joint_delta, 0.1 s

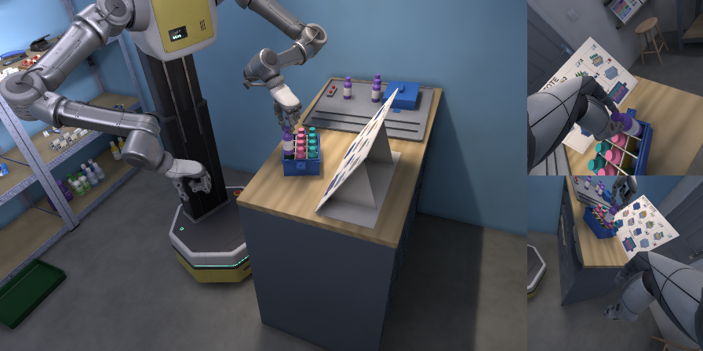R joints 35 71 -55 108 94 -43 -40, 551 -327 981, 0 0 -100, 34 94 0, 31, tips 13 18 134, 16 83 135, 7 47 80, -11 44 71. L joints 41 36 -70 122 13 -91 83, 543 64 1011, 0 0 -100, -100 3 0, 7, tips 16 -34 134, 17 -66 135, 7 -48 68, -11 -46 60. Torso joints 912. Base. Camera 1369 -678 1700, -63 47 -62, 66 75 -11

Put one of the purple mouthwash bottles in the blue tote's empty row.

Rt500500500i500500500m500500500r500500500 L494499495492487510501493t502477491i504524491m500500500r500501501 B500500500
